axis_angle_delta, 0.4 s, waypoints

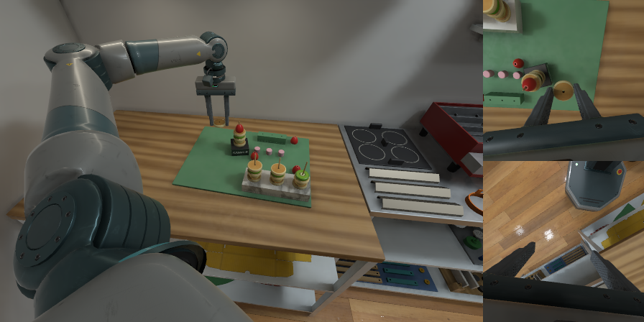R 463 -241 238, 0 0 -100, 0 100 0, 128. L 509 612 132, 0 0 -100, -73 69 0, 47. Base. Head 47 44. Camera 111 62 579, 49 53 -70, 73 -68 0

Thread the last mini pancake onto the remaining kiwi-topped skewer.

right position: 0.0 0.0 0.0; rotation: 0.58 -0.81 0.06 0.1
left position: 1.1 -10.2 4.2; rotation: -0.72 0.69 -0.07 0.5; gripper: 4.5
base: 0.0 0.0 0.0
head: -0.1 0.0
